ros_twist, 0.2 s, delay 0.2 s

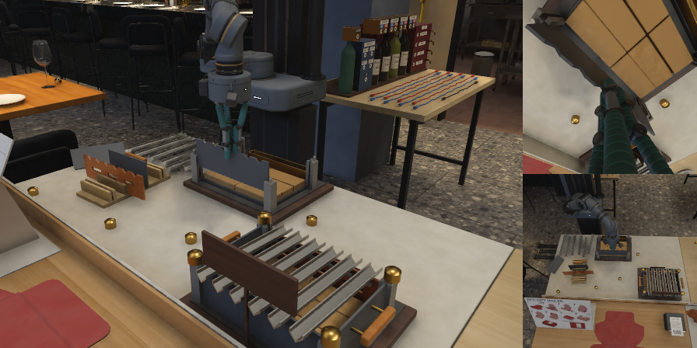R 495 329 138, 0 0 -100, -100 -2 0, 10. Base. Camera 1200 1071 544, -67 -61 -41, -67 74 0

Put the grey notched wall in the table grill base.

twist: {linear: {x: -0.001, y: -0.002, z: -0.068}, angular: {x: 0.00, y: 0.00, z: 0.00}}
gripper: {position: 0.000}
cmd_vel: {linear: {x: 0.000, y: 0.000}, angular: {z: 0.00}}
